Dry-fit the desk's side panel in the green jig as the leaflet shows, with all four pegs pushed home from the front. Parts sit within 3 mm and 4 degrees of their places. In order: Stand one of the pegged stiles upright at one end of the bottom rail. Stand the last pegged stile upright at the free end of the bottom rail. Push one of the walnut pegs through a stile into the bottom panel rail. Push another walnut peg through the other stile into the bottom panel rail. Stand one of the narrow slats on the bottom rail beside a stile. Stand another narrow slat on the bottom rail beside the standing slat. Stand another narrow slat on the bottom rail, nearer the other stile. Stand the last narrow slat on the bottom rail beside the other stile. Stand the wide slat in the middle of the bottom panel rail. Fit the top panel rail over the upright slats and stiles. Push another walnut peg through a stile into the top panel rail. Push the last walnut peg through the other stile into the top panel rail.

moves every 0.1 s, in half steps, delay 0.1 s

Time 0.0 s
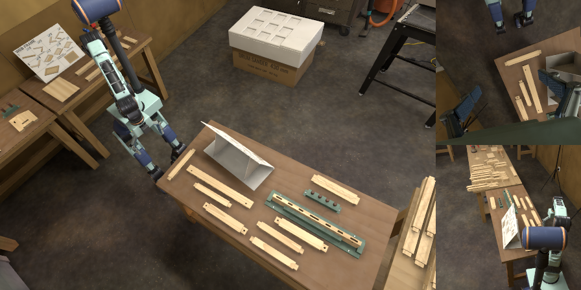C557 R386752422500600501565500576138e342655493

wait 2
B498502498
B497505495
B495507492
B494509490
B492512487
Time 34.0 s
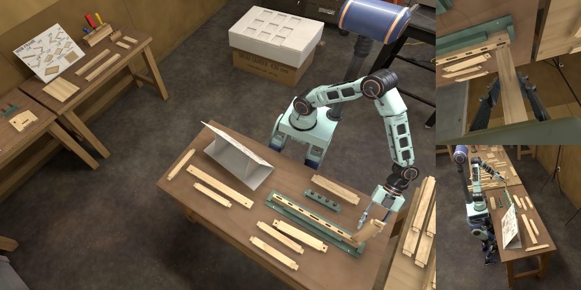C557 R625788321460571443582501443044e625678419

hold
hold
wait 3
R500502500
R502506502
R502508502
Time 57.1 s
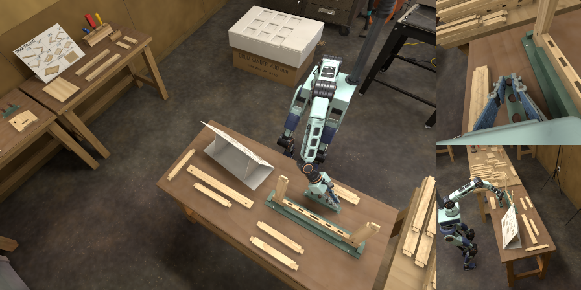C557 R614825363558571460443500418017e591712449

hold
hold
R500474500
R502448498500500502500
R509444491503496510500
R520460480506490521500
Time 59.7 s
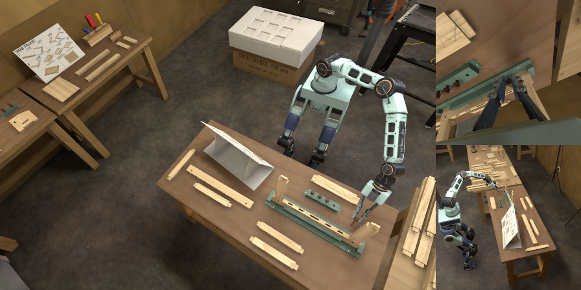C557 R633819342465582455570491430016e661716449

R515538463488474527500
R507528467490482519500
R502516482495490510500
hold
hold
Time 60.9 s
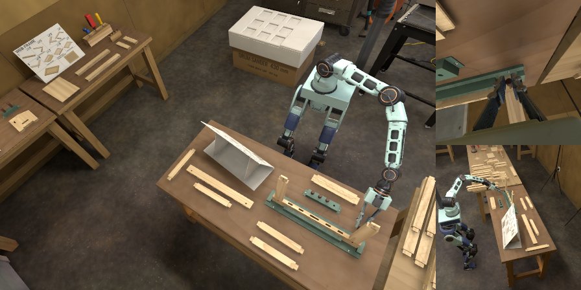C557 R636826335460570441583500444016e671732451

hold
R489502491500502500500
R477506484
R481506488
R494500495500500498500
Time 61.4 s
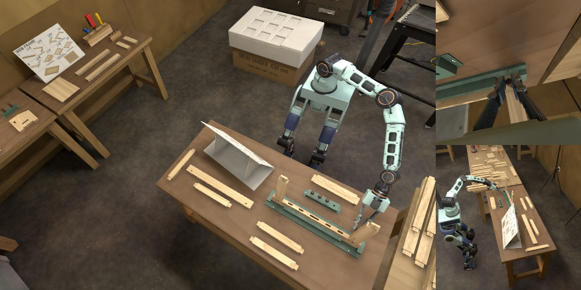C557 R632827332459571442582500443016e668733449

hold
hold
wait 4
R500500498
R499502494
R495502491
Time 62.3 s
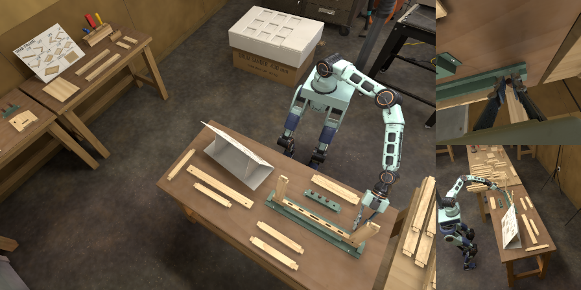C557 R633827332460571442582500443016e667733448

R493500491
R495500493
R496500496
hold
hold
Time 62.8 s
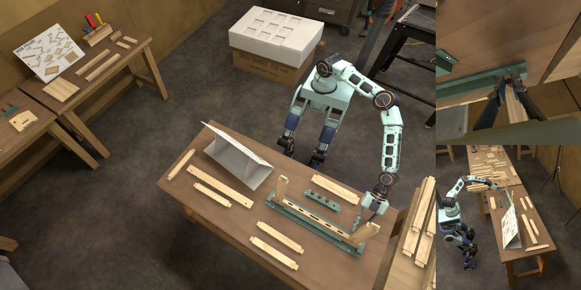C557 R631827330460571442582500443016e665734447

hold
R491500489
R482500476
R478502472
R480500476
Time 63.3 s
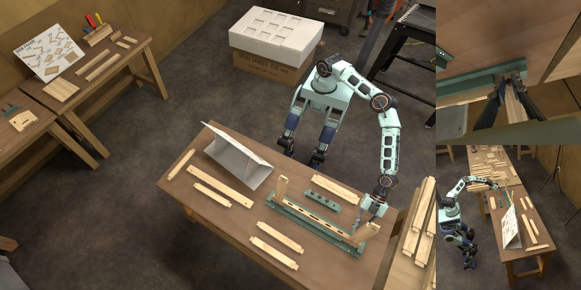C557 R629827327460571442582500443016e662736445

R487500485
R497502494500500500515
hold
hold
R500500500
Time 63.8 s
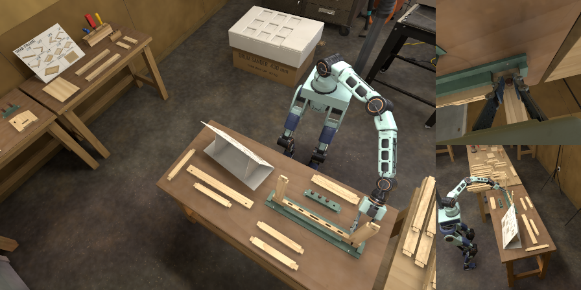C557 R627827324460571442582500443029e658739443

hold
hold
R512484517
R525470534500502500500
R528466541503506492500
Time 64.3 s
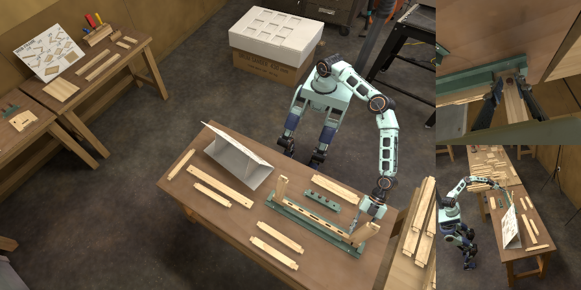C557 R629825326460571442582500443032e660737444

R517476534508514483504
R500482524511522473500
R486486519513528465500
R476490518514530461500
R472492522512530459500
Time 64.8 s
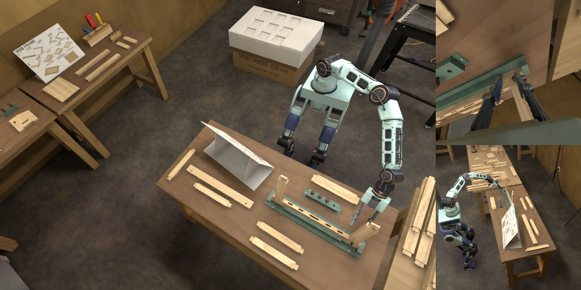C557 R630819334468583455569488429036e657723445

R470490525512530459500
R465488529512530459500
R461488533512532459500
R459490536512532461500
R456490540512532461500e434474502
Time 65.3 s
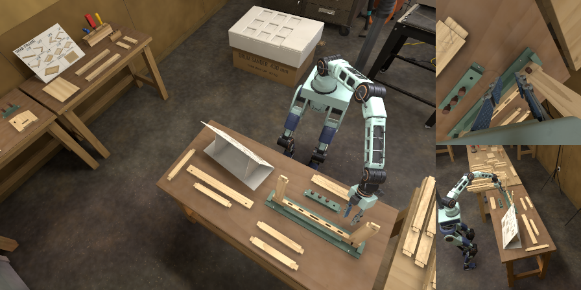C557 R622816342491595470538476411036e638715443

R454490542510532461500
R452490546508532461500
R449492550508532461500
R449494552507532463500
R445494555507532463500
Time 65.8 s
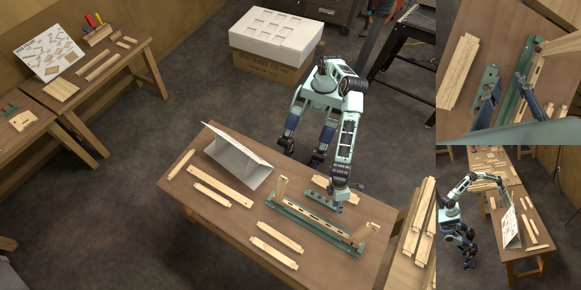C557 R609814354518595476500476403036e619706445

R442494559506532460500
R442496563504532460500
R440500567504532460500
R439506571504530460500
R439512571501530462500
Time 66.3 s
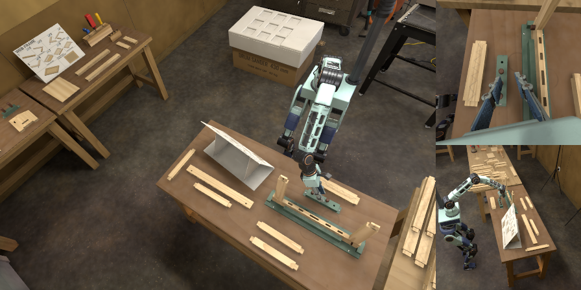C557 R593813371544585470463487408036e595700453

R441518571499530462500
R457524556499522470500
R473528536500514480500
R490518517501506490500
hold
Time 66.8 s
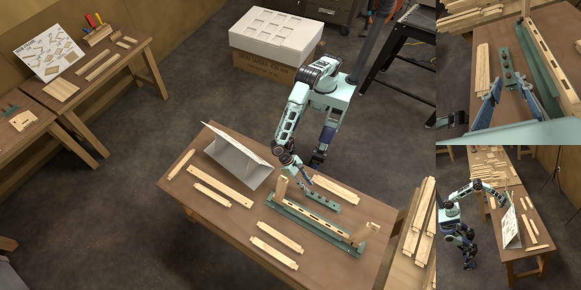C557 R581818385558571459443500418036e575703463

R500500500500500500500
hold
R500502500
hold
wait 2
R513506493500498500500
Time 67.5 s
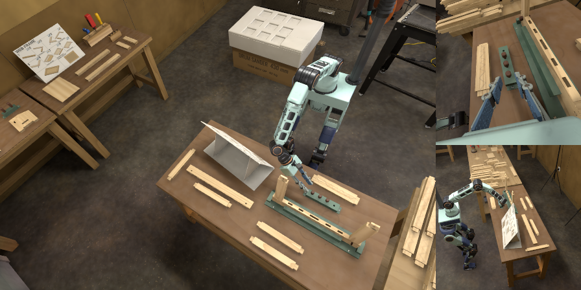C557 R581818385558571459442500418036e574704463

R526516484
R530526481
R528530480
R522524484500500500500
R515518489
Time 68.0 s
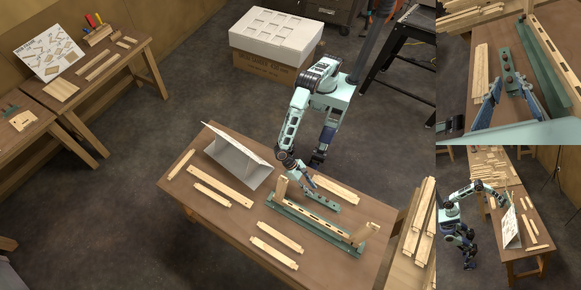C557 R588824382558571460443500418036e575707460

hold
hold
R500500500
R500500500500500500464
hold
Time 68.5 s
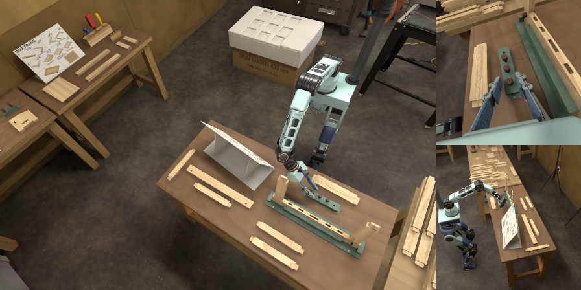C557 R589825381558571460443500418036e576709459

R500500500
hold
hold
hold
hold
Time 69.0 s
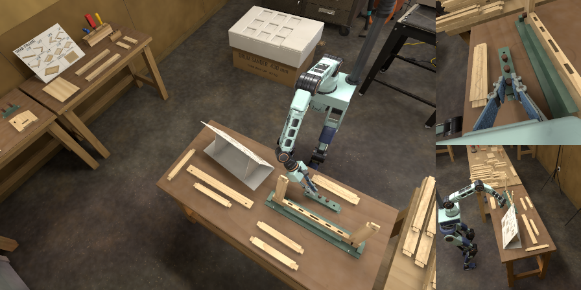C557 R589825381558571460443500418017e576709459

hold
R500474500
R498446502500498502500
R491434507499494508500
R481444512497490514500
R466468519492484525500
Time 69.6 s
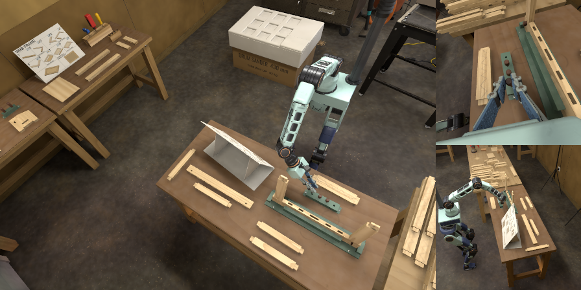C557 R588815382556573461446497416017e578702461

R460494522489476537500
R460508520488474541500
R462510517488474543500
R465512513490474543500
R469512509492474543500
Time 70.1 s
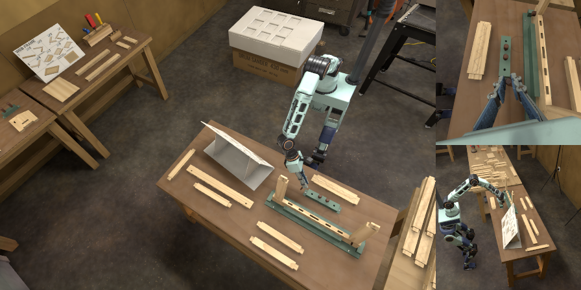C557 R577814387537585462471471409017e583692465

R473512506492476543500e532478501
R475510506492476543500e530480501
R478510504492474543500e526482502
R478510504494474544500e520486502
R478512502494474544500e518488502
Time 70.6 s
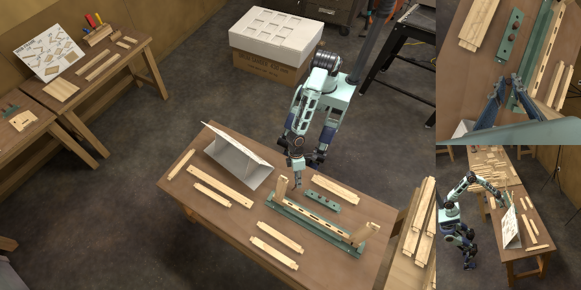C557 R570817388510591460509460409017e590687466

R482510500494476544500e512492501
R484510503496474544500
R482510502496474544500
R484512503496474542500
R486514503496472542500
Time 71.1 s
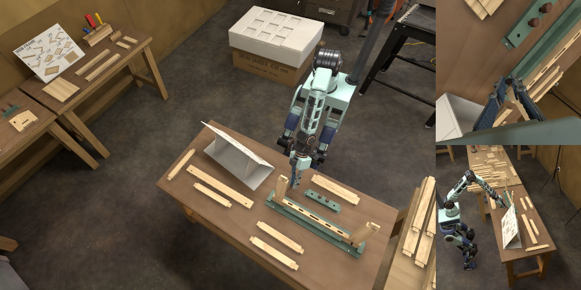C557 R565820389483588455546467418017e592685466

R484514505498472542500
R484514505498472542500
R482516504498472542500
R482518504498472540500
R480514498499478530500
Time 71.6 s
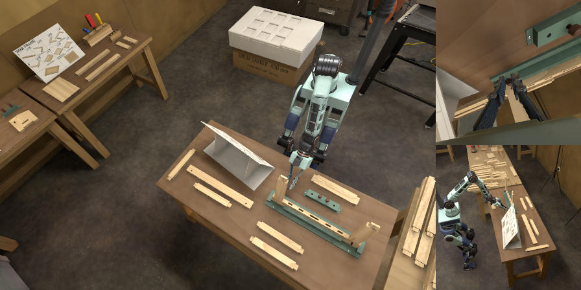C557 R560824390464575445576490436017e592689462

R480510494500484520500
R488508495501492510500
R496502498500498504500
hold
hold
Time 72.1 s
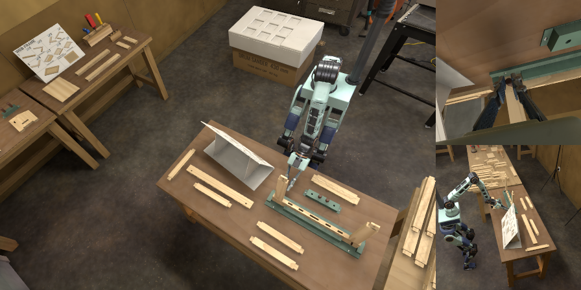C557 R557826389460570441583500444017e592694459

hold
R491502491
R481502484502502498500
R487500489
R496498496
hold
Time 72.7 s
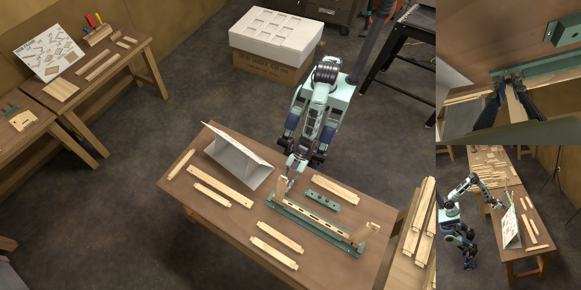C557 R554827387460571442582500443016e592695458

hold
hold
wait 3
R500500498
R499500494
R495500491
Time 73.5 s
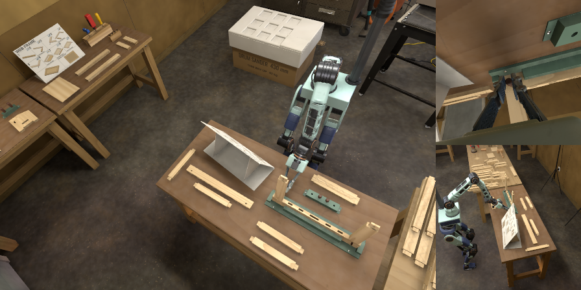C557 R554827387460571442582500443016e592695458

R495500491
R495500493
R496500496
hold
hold
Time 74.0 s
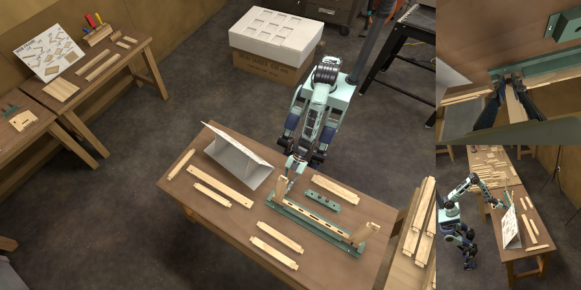C557 R553827385460571442582500443016e592696458

hold
R493500487
R484500474
R481500470
R482500474
R487500485
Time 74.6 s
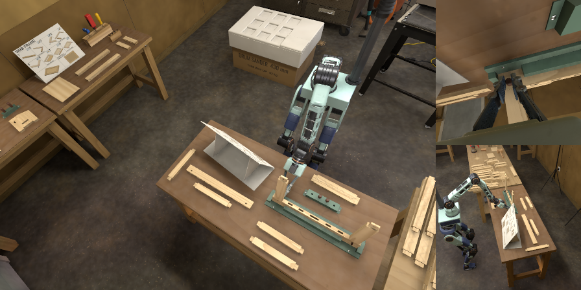C557 R550827381460571442582500443016e592697457

R494500495500500500515
hold
R500500500
hold
hold
